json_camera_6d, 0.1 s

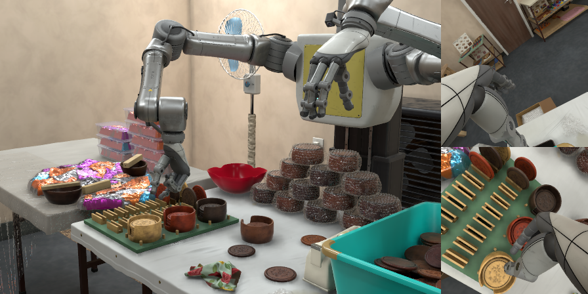R -173 127 1484, -47 85 -24, 58 51 64, 7, tips 16 34 135, 17 67 135, 7 47 80, -11 43 72. L 200 -75 991, 0 98 21, 70 -15 70, 104, tips 9 10 133, 25 -112 135, 6 -113 135, -11 -113 131. Base. Camera 560, 0 -98 -21
{"right": {"position": [-0.173, 0.127, 1.484], "rotation": [-0.661, -0.159, 0.733, 0.583, 0.506, 0.635], "gripper": 0.007, "thumb": [0.016, 0.034, 0.135], "index": [0.017, 0.067, 0.135], "middle": [0.007, 0.047, 0.080], "ring": [-0.011, 0.043, 0.072]}, "left": {"position": [0.200, -0.075, 0.991], "rotation": [-0.713, -0.147, 0.685, 0.701, -0.152, 0.697], "gripper": 0.104, "thumb": [0.009, 0.010, 0.133], "index": [0.025, -0.112, 0.135], "middle": [0.006, -0.113, 0.135], "ring": [-0.011, -0.113, 0.131]}, "base": [0.000, 0.000, 0.000]}

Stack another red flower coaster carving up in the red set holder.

{"right": {"position": [-0.174, 0.114, 1.527], "rotation": [-0.657, -0.159, 0.737, 0.651, 0.373, 0.661], "gripper": 0.007, "thumb": [0.015, 0.034, 0.135], "index": [0.017, 0.067, 0.135], "middle": [0.007, 0.047, 0.080], "ring": [-0.011, 0.043, 0.072]}, "left": {"position": [0.200, -0.075, 0.991], "rotation": [-0.713, -0.146, 0.685, 0.701, -0.153, 0.697], "gripper": 0.104, "thumb": [0.009, 0.010, 0.133], "index": [0.025, -0.112, 0.135], "middle": [0.006, -0.113, 0.135], "ring": [-0.011, -0.113, 0.131]}, "base": [0.000, 0.000, 0.000]}
